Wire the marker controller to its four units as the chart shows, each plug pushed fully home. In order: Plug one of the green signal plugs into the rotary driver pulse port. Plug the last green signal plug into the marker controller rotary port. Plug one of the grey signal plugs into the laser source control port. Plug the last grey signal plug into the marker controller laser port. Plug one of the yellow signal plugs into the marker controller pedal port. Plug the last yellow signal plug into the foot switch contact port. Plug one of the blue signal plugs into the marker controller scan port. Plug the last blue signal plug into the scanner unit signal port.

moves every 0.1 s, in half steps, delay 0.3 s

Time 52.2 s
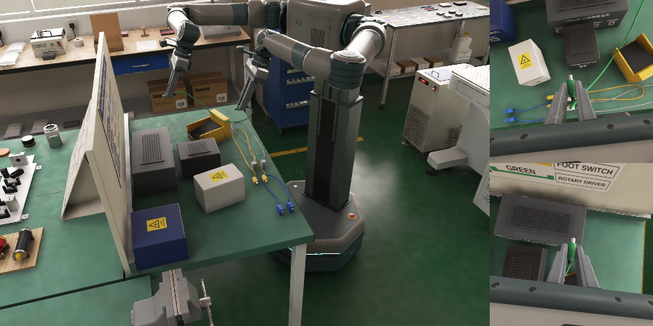C535 R417670622459591489475501597016e425613710 L491669588459591489475500597016e572611529

hold
hold
hold
hold
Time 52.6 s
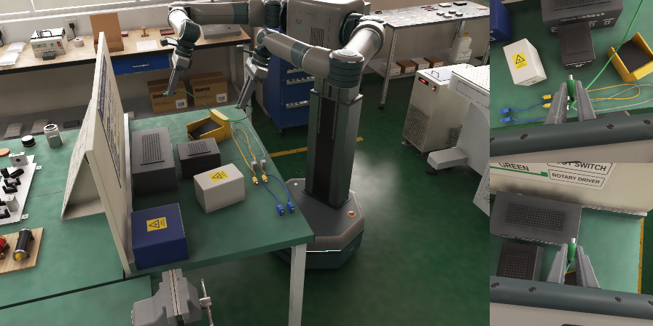C535 R417670624459591490476500597016e425613714 L491670590459591490475500597016e573611532

hold
hold
hold
hold
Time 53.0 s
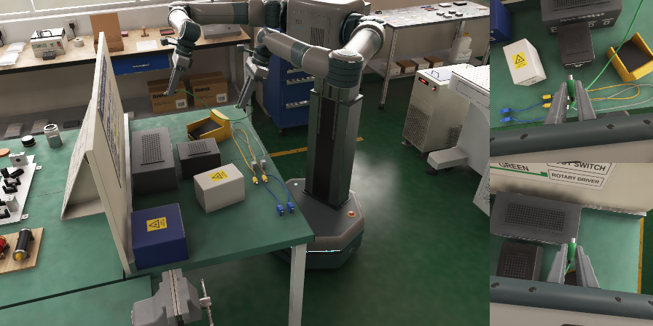C535 R417670625459591490476500597016e425613714 L491670591459591490476500597016e572611532

hold
hold
R504500501 L502502501
R507516498 L499518502
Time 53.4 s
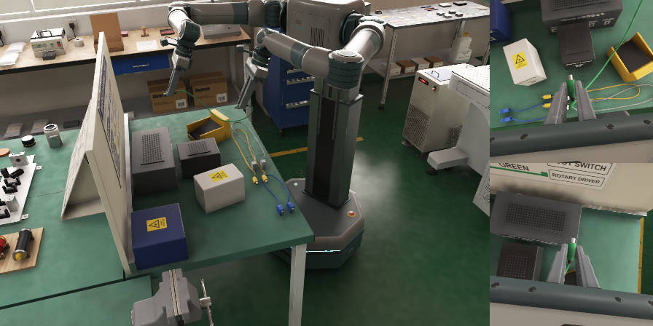C535 R417670624459591490476500597016e425613714 L491670590459591490476500597016e572611532

R511536496 L496540505
R515566495 L492568506
R521588494 L488588508
R524606494 L484604510e482570511
